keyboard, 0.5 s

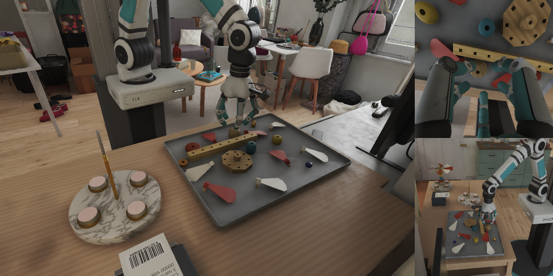R 98 346 630, -1 100 -1, -98 -1 22, 55, tips 0 -36 146, 34 -11 146, 21 29 147, -21 29 146, -34 -11 147. Base. Camera 431, 2 56 83, 100 -3 0

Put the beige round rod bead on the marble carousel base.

> d8 f16 w9 q1
